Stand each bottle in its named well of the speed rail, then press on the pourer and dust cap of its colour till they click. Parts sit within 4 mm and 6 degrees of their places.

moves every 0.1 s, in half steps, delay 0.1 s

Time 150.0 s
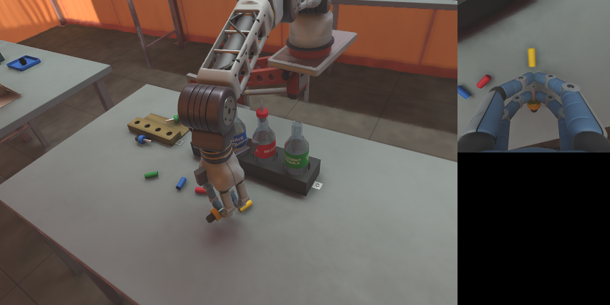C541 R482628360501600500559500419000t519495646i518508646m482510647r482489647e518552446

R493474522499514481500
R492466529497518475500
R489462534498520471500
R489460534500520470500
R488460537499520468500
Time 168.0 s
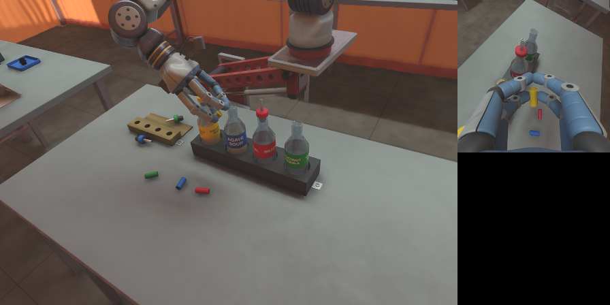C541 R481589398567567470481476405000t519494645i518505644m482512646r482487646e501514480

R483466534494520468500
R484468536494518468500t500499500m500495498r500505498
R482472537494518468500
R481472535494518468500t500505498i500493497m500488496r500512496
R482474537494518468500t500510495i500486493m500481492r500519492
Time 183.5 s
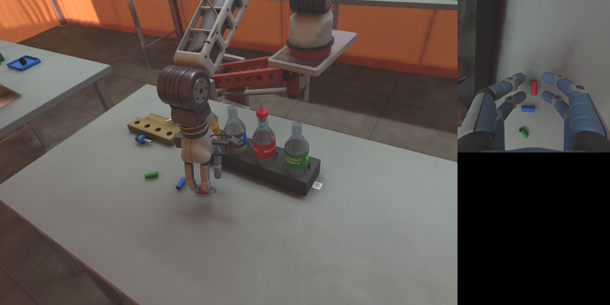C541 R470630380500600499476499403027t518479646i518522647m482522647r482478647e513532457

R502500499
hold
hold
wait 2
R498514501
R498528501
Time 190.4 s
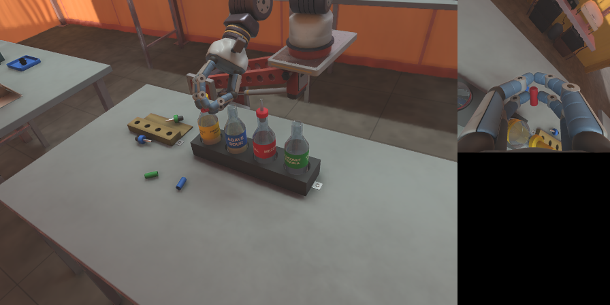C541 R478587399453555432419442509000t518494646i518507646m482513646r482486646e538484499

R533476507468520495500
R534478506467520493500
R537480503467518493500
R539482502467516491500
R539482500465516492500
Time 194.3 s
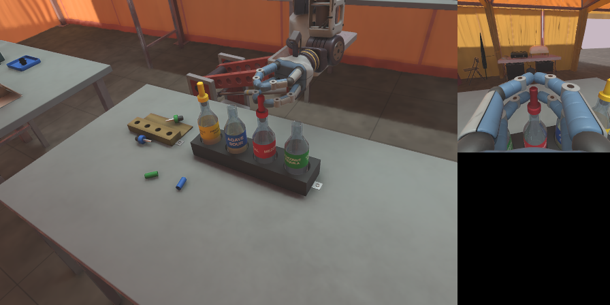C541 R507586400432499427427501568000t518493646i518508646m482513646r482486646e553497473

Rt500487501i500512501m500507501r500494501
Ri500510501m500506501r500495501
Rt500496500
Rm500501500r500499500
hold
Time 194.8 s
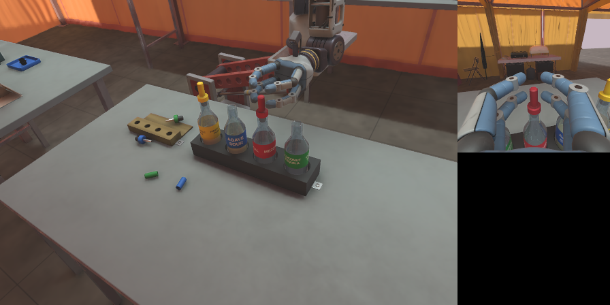C541 R507586400432499427427501568024t518480647i518520647m482520647r482480647e553497473

R499494498
R499482498501500497500
R497470499
R497466499502500499500
R502472493
R508480488
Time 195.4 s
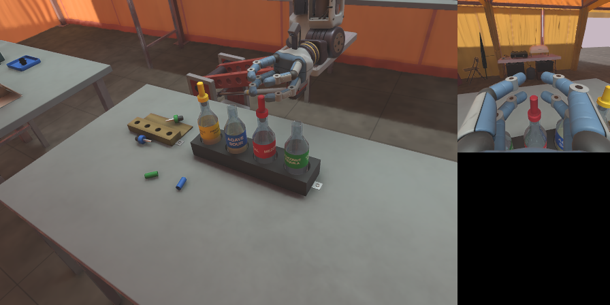C541 R507581399432500427427501568024t518480647i518520647m482520647r482480647e553493479

R515490484
R515498484
R512504487
R506508493
R502510499
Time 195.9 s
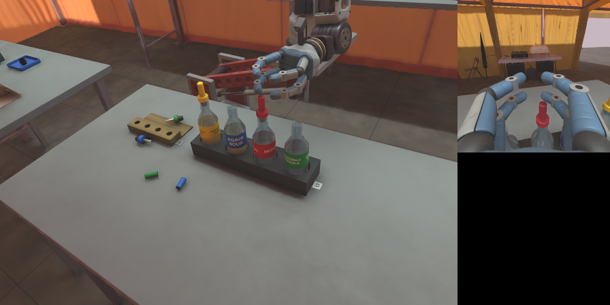C541 R510579396432500427427501568024t518480647i518520647m482520647r482480647e555493479

R500514500
R500516500
R500518500
R500522500
R500528500
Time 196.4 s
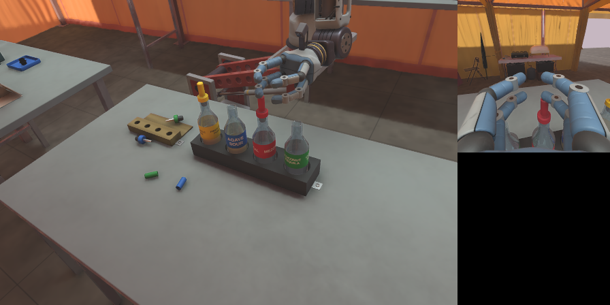C541 R510581396432499427427500568024t518480647i518520647m482520647r482480647e555495477

R501530502
R501528502m500498499
hold
Rm500498499
hold
R499520503
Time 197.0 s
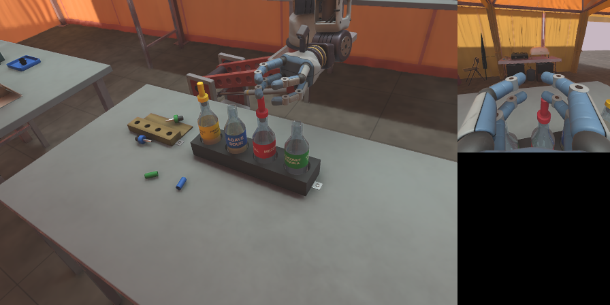C541 R510582395432498427427499568024t518480647i518520647m482521647r482480647e555496475

R499506503
R499494503m500498500
R501484502m500498500
R496480506
R490484512m500501500
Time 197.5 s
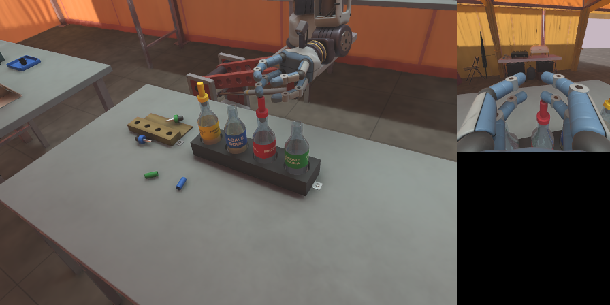C541 R510580396432500427427500568024t518480647i518520647m482519646r482480647e555494478

R484496515
R486504514
R489512511
R494522507
R498528501
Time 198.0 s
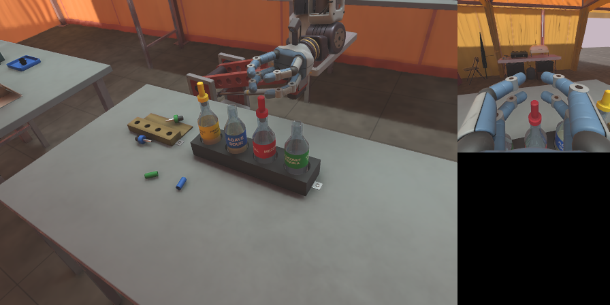C541 R507580399432500427427501568024t518480647i518520647m482520646r482480647e553492480

R500530500
R500520500
R500510500
hold
hold
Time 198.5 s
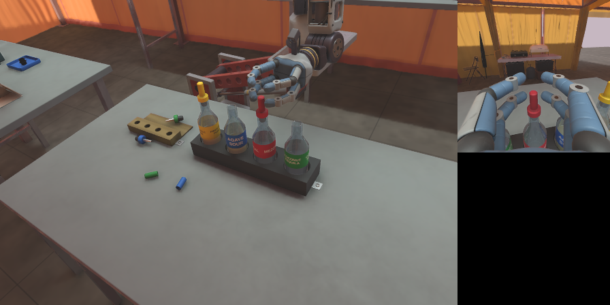C541 R507585399432500427427501568024t518480647i518520647m482520646r482480647e552496475

Rt500504500i500496500m500497500r500504500
Rt500505500i500494500m500496500r500505500
Rt500505500m500496500r500505500
Rt500505500i500494500m500495500r500506500
Rt500505500i500494500m500495500r500506500
Rt500505500i500494500r500506500
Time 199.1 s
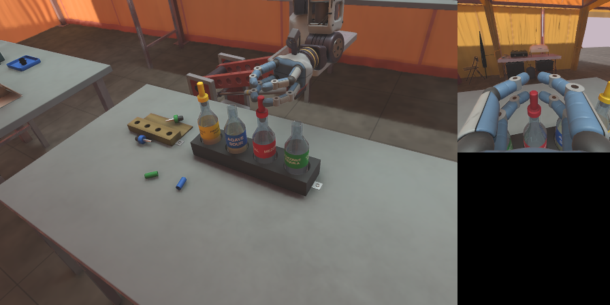C541 R507585399432500427427501568011t518487647i518513647m482515646r482485647e552496475

Rt500505500i500494500m500501500r500501500
Rt500505500i500494500m500500499r500500499
Rt500505500i500495500
Rt500501499i500497498m500495499r500506498
Rt500505497i500491495m500489497r500513496
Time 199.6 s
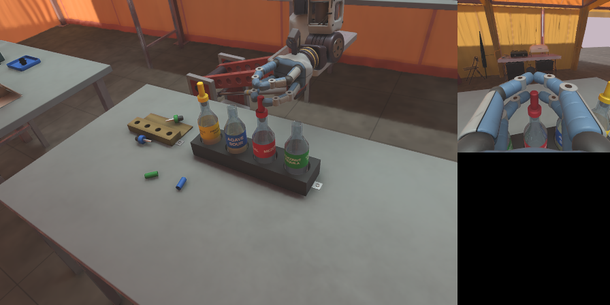C541 R507585399432500427427501568000t518493647i518507648m482515646r482486647e552496475

Rt500502498i500495497m500494498r500509497
hold
hold
R500496500
R500494500r500507498
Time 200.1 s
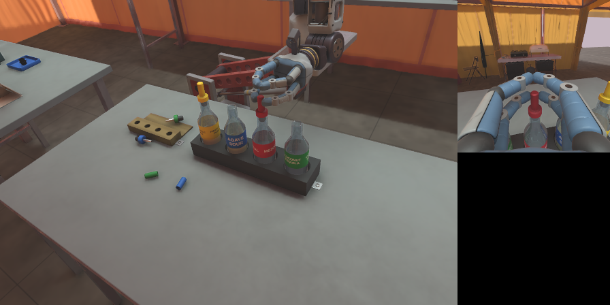C541 R507585399432500427427501568000t518493646i518505646m482515646r482488647e552496475

R500490500
R500490500
hold
hold
R500498500
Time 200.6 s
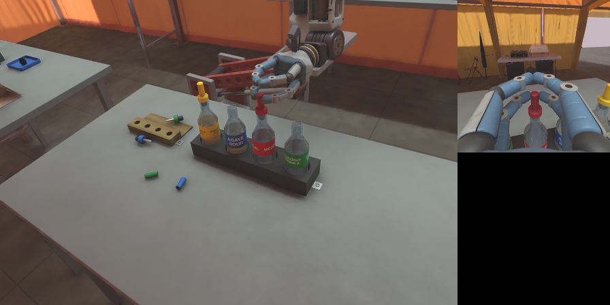C541 R507584399432500427427501568000t518493646i518505646m482515646r482488647e553495477

hold
hold
Rt500502499i500497498
hold
R500502500
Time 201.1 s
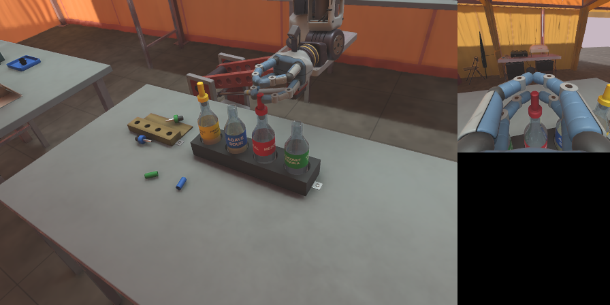C541 R507583399432500427427501568000t518493646i518506646m482515646r482488647e553495477

R500506500
R500506500
R500506500t500501499i500497499
Rt500497500i500502500m500497499r500503498
Rt500491501i500509501m500502500r500495500
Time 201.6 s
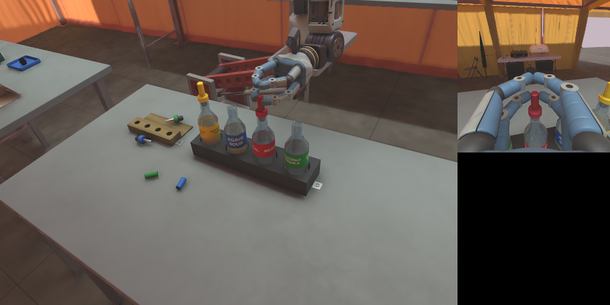C541 R507585399432500427427501568000t518492646i518506646m482515646r482488647e552496476

Rt500487501i500515501m500506500r500491500
Ri500514501m500506500r500491500
Rt500494500m500505500
Ri500504500
hold
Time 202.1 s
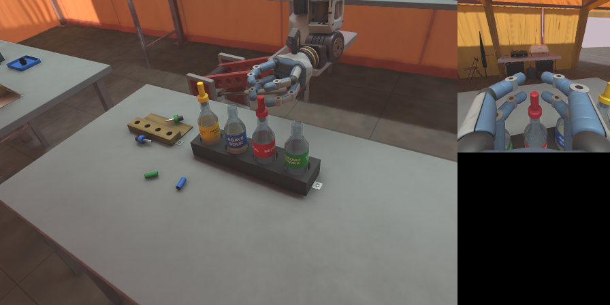C541 R507585399432500427427501568026t518479647i518521647m482521647r482479647e552496475

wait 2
R508502510
R514502520501500497500
R510506533504498492500
R498510541505498485500t500498500i500501500m500501500r500499500
R483518547511500477500t500496500i500504500m500503500r500497500
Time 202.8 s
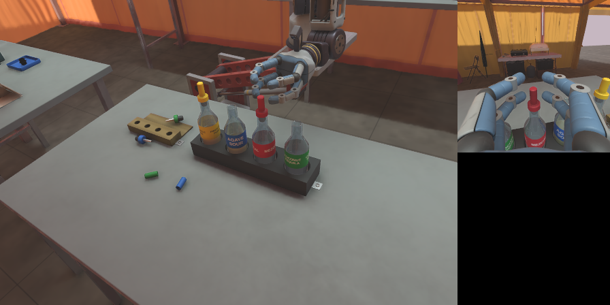C541 R509586403432503426426502568027t518479647i518522647m482522647r482478647e553494478

R471524547513500472500
R461526551513500467500
R459526551515502467500i500501500
R460526553515504467500m500501500
R462528553515504467500
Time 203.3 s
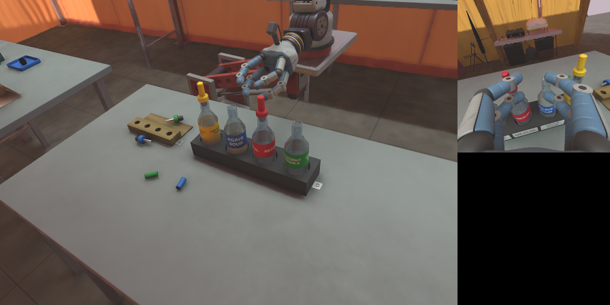C541 R501592416436528428428513569034t518475647i518525647m482525647r482475647e548486491

R463528555515506465500
R463528555515508467500
R463528555517508466500
R463528555518508468500
R460526553519510470500
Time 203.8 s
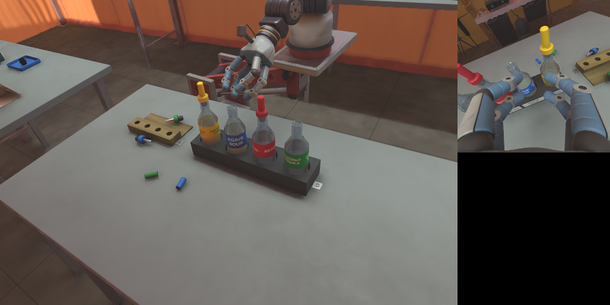C541 R491601431446556437438524575034t518475647i518525647m482525647r482475647e543481506

R459528551519512470500
R458528552519514471500
R455530551521514471500
R454530547521514471500
R450530544520516473500
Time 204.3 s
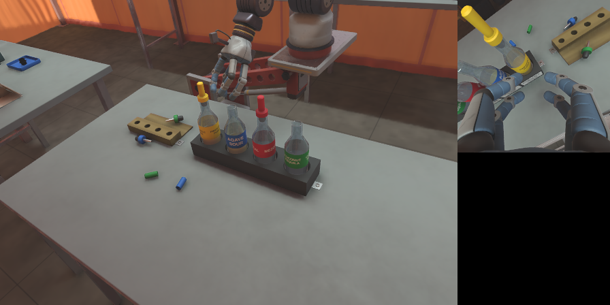C541 R480609445458578454453525585034t518475647i518525647m482525647r482475647e537480512

R447530541519516471500
R443532536519516471500
R437532532517514472500
R431532528519512471500
R426532519521510471500
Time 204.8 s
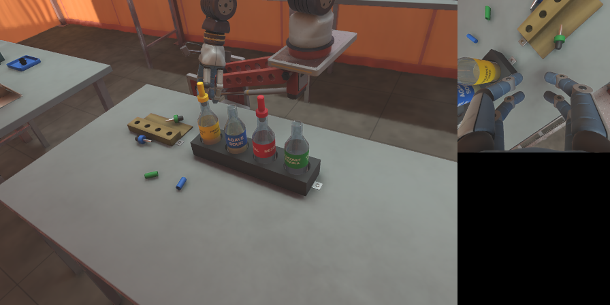C541 R466618456476594474472519594034t518475647i518525647m482525647r482475647e524484510

R421532512522508474500
R424530509524506478500
R431526504522504483500
R448520503517502489500
R466512500511500494500
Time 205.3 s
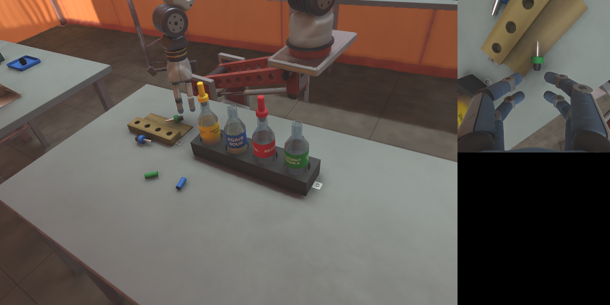C541 R447626460496600495481504598034t518475647i518525647m482525647r482475647e504497502

R485506499506500498500
hold
hold
hold
hold
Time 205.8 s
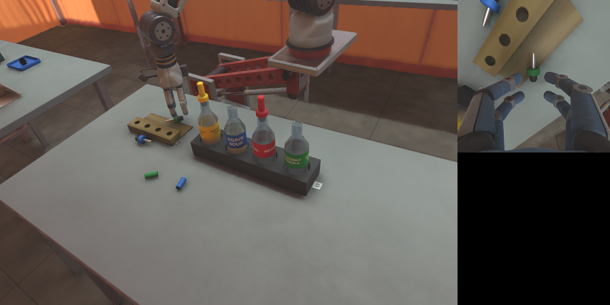C541 R443627460499600500481500598034t518475647i518525647m482525647r482475647e500501499

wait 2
R500512500
R499526498499502498500
R499538498
R500538500
R500528500
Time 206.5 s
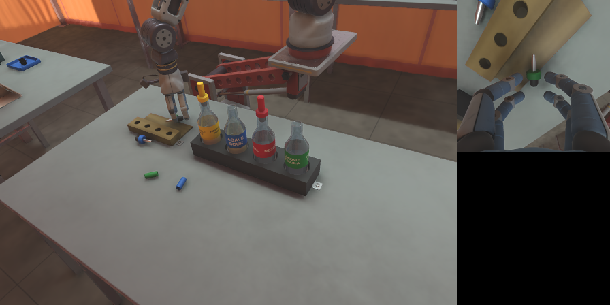C541 R443633460500600500482500598034t518475647i518525647m482525647r482475647e498504498

R500514500
R500506500
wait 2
Rt500502500i500498500m500498500r500502500
Rt500505500i500494500m500495500r500506500
Rt500509500i500491500m500491500
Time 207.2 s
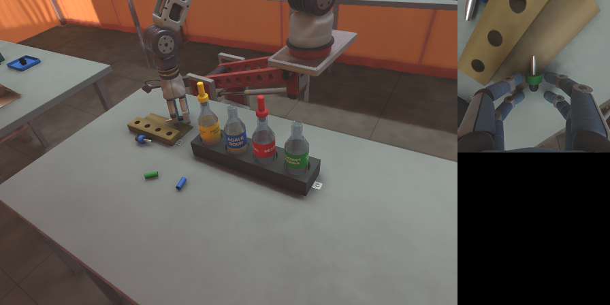C541 R443636460500600500482500598034t518475647i518525647m482525647r482476647e496506497

Rt500505500i500495500m500495500r500506500
Rt500501500i500499500m500495500r500506500
Rt500504499i500494498m500497499r500504499
Rt500509497i500486495m500490496r500510496
Rt500515495i500479492m500484493r500516493
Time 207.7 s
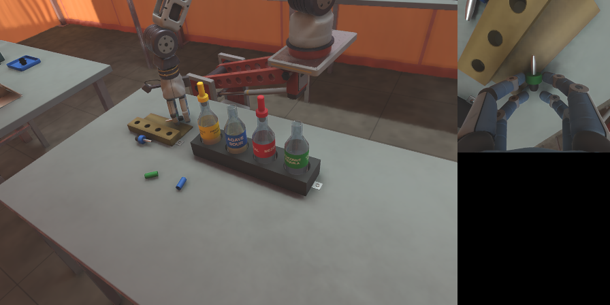C541 R443636460500600500482500598025t518480647i518521647m482517647r482484647e497506497

Rt500515494i500478492m500484493r500516493
R500494500t500516493i500478491m500488495
R500488500t500516494m500492497
R500484500
R500486500
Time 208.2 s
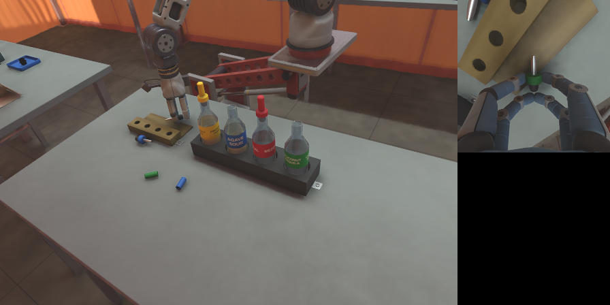C541 R443635460500600500482500598021t518482647i518519647m482506642r482494642e497505498

R500490500
hold
hold
hold
R506500511
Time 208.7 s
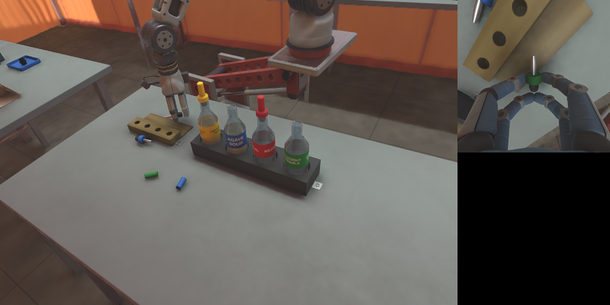C541 R443633460500600500482500598021t518482647i518519647m482506642r482494642e498504498

R513502523
R523502538
R533504548
R537504554
R539504558
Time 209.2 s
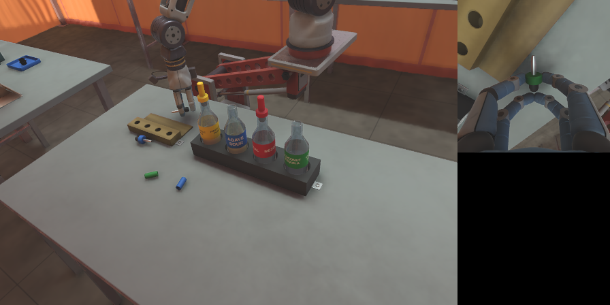C541 R448634468500600500482500598021t518482647i518519647m482506642r482494642e500501502

R537504559
R535506553
R526508541
R519508527
R509510514
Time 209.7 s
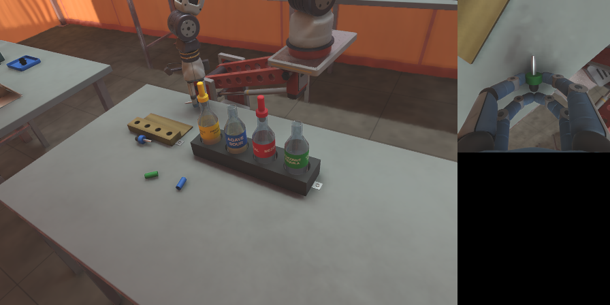C541 R457635482500600500482500598021t518482647i518519647m482506642r482494642e503495508

R501512504
R500512500
R500508500t500512495i500483494m500494497r500506497
Rt500504498i500494498m500498499r500502499
Rt500499500i500501500m500501500r500499500
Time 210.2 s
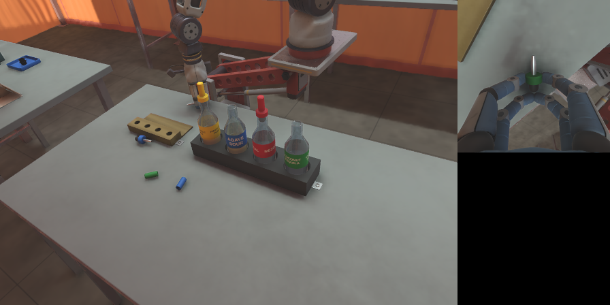C541 R457638483500600500482500598022t518481647i518519647m482506642r482494642e502496508

hold
Rm500501500r500499500
Rt500499500i500501500m500501500r500499500
Rt500497500i500502500m500503500r500497500
Rt500493500i500506500m500511502r500490502
Rt500495500m500513503r500486503
Rt500498500i500503500m500512503r500487503
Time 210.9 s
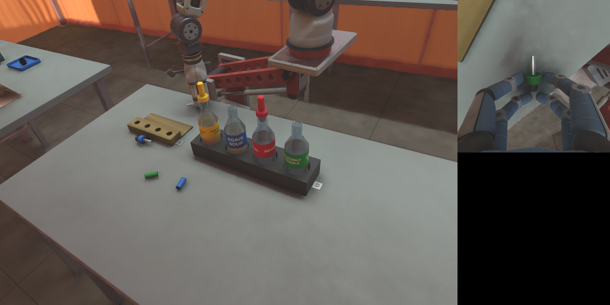C541 R457638483500600500482500598033t518475647i518525647m482513644r482487644e502496508

Ri500499500m500508502r500491502
Rm500505501r500495501
Rm500503501
hold
hold
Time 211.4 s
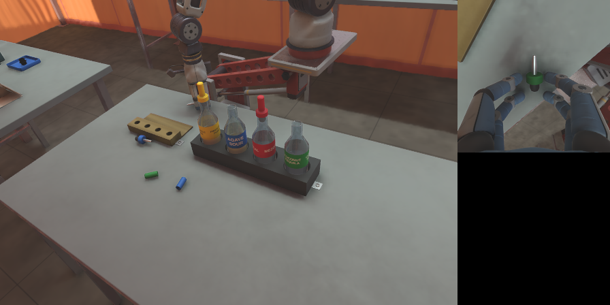C541 R457638483500600500482500598034t518474647i518525647m482524646r482476646e502496508

Rm500501500
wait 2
R499494498
R497484499
R484474497r500499500
R471468496t500502499i500498499m500499500r500500501
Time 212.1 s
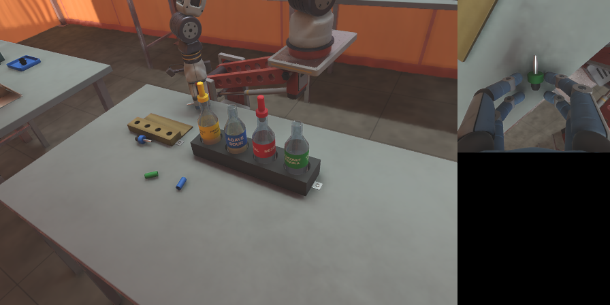C541 R457636483500600500482500598034t518474647i518525647m482525647r482476646e503495509

R459470492t500506499i500495499m500496500r500504500
R452476490t500506500i500495500m500495500
R457484493m500495500r500505500
R468490495t500502499i500496499m500495499r500505499
R484494497t500501500i500499500m500499500r500500501
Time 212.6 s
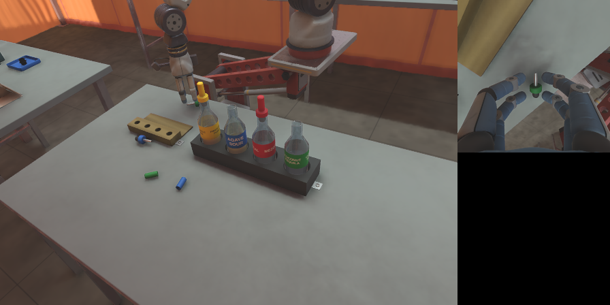C541 R446629481500600500482500598023t518481647i518520647m482520646r482480646e501496510

R496498500r500501500
Rt500500501m500500501
hold
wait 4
R499512503500502500500
R497526503
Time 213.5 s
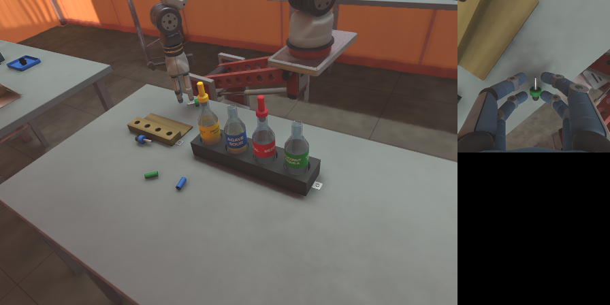C541 R445629481500600500482500598022t518481647i518520647m482519647r482481647e501496510

R498538505500502500500
R498540505
R499530503
R500516500
hold
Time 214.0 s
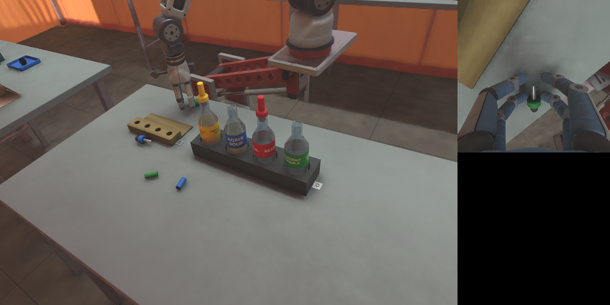C541 R444637482500600500483500599022t518481647i518520647m482519647r482481647e496501508

hold
Rt500503500i500498500m500497500r500502500
Rt500506500i500495500m500494500r500505500
hold
Rt500506500i500495500m500494500r500505500
Rt500506500i500495500m500494500r500505500
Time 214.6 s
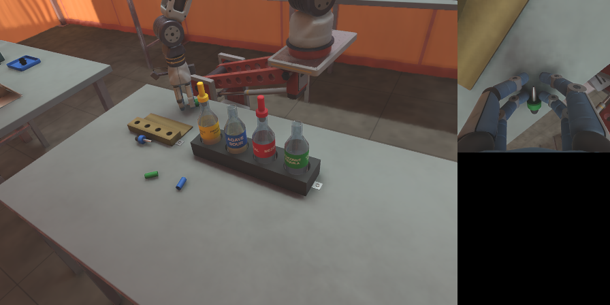C541 R444637481500600500483500599013t518487647i518515647m482514647r482485647e496501508

Rt500506500i500495500m500494500r500505500
Rt500506500i500495500m500494500r500505500
R500502500t500505500i500495500m500498499r500501500
R500500500i500495500
R500492500i500495500
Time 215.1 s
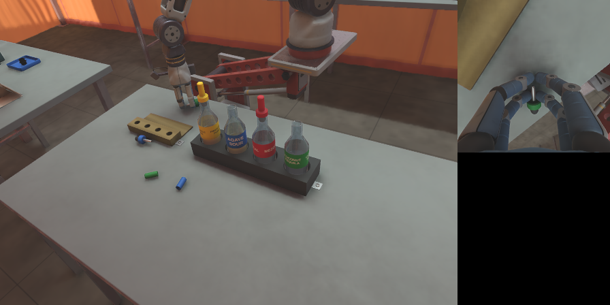C541 R444638481500600500483500599000t518495647i518509647m482510648r482488647e496501508

R500484500t500508496i500489495m500486494r500513495
R500472500t500512493i500484491m500480491r500519491
R500462500t500505497i500495497m500491497r500508497
R500466500i500496498m500493498r500507498
R500478500t500503499i500497498
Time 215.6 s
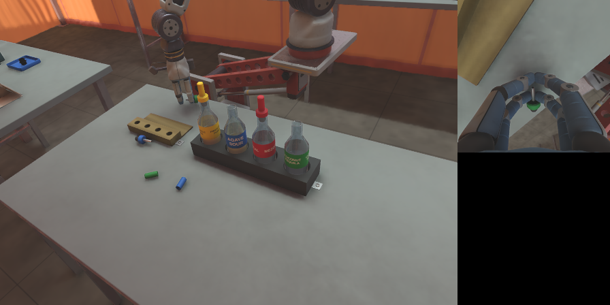C541 R445632482500600500483500599000t518496646i518507646m482508647r482489647e499498510

R500490500
R500496500t500503498r500507497
hold
hold
Rt500502499
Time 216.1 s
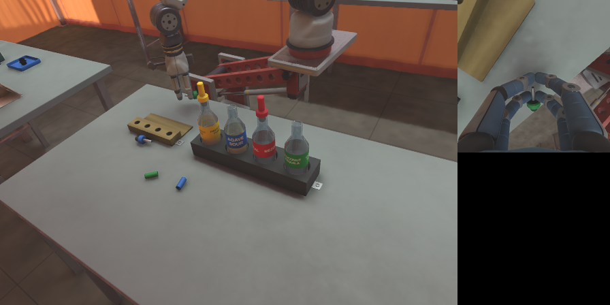C541 R445629482500600500483500599000t518496646i518509646m482509647r482489647e501496510

R505498496498500501500
R517492489495498504500
R537484478492494507500
R555474464487488511500
R572466454485484516500
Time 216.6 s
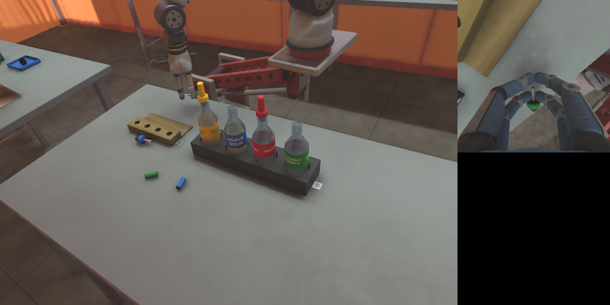C541 R450627478496600495480504598000t518496646i518508646m482509647r482489647e508492511

R581462448482482520500
R583462443481482522500
R581462442481480524500
R578462441483478523500
R574462442483478523500i500497499
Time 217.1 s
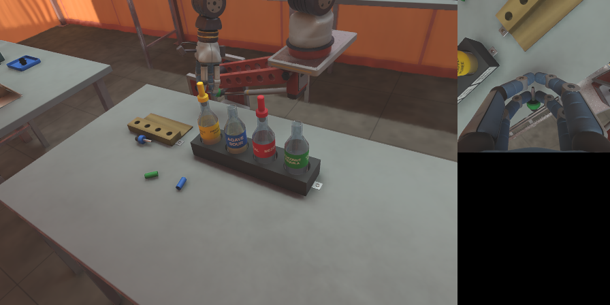C541 R469618465481596479464513592000t518496646i518508646m482509647r482489647e526483513

R570464442483478523500
R562466443483480523500
R559466442482480522500
R563464434480478520500
R565462429478478521500
